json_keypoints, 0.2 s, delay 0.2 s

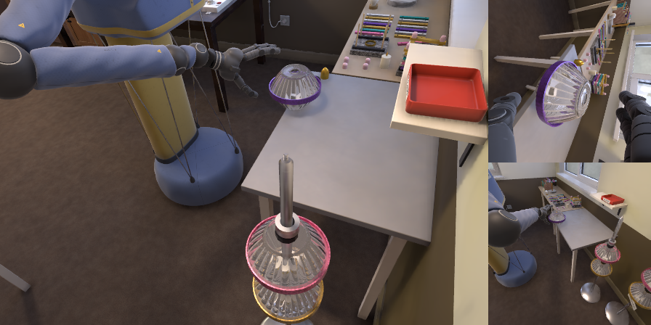R 556 -75 898, 51 70 -51, 29 42 86, 152, tips 0 -92 177, 15 91 178, -15 91 178. Base. Camera 1082 -972 1500, -42 56 -71, 85 51 -10
{"arm": {"points": [495.3, -158.4, 958.5, 531.6, -110.9, 823.4, 581.2, -39.0, 972.0], "thumb": [0.0, -91.7, 176.5], "index": [15.2, 90.5, 177.9], "middle": [-15.2, 90.8, 178.0]}, "base": [0.0, 0.0, 0.000]}

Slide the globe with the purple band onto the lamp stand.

{"arm": {"points": [461.7, -156.6, 911.1, 521.4, -99.2, 788.9, 562.8, -56.4, 950.2], "thumb": [0.0, -92.5, 176.8], "index": [15.2, 90.8, 177.8], "middle": [-15.2, 90.6, 177.6]}}
